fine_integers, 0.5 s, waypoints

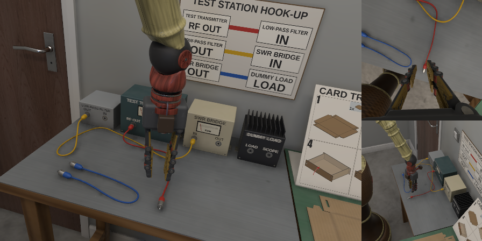R 502 -186 89, 0 1 -100, 48 -87 -1, 30. Camera 21 -378 495, 85 27 -46, 35 -93 11
50184,-18632,8905,-30315,-7842,-41,3044

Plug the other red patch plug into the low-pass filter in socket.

49281,-20633,7736,-31132,-4408,-28,3044
